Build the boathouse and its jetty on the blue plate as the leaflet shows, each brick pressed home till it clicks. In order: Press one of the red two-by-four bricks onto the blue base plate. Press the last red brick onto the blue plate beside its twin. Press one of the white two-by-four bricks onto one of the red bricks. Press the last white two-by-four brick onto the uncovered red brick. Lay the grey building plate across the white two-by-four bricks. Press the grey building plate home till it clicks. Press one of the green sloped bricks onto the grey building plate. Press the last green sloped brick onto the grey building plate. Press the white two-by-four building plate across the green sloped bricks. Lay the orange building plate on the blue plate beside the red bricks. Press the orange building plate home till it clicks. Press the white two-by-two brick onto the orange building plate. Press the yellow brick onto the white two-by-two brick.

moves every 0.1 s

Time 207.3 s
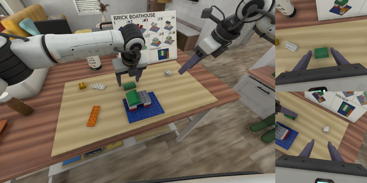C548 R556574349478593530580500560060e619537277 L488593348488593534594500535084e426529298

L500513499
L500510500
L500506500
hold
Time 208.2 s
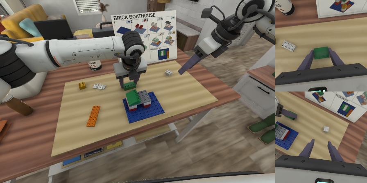C548 R556574349478593530580500560060e619537277 L488597348488593533594500535063e426532298

L500500500500500500490
L500500500500500500490
L500500500500500500490
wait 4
L500492500
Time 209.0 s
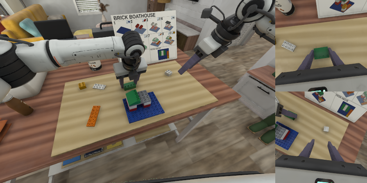C548 R556574349478593530580500560060e619537277 L488597348488593533594500535062e426532298

L501482500500501500500
L504475497500507500500
L506474493500512501500
L508477491500516500500
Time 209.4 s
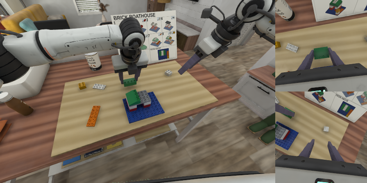C548 R556574349478593530580500560060e619537277 L489589347490593534596500528062e425527297

L509484490500518500500
L510489490500519500500
L510490490499519500500
L510491490499519500500
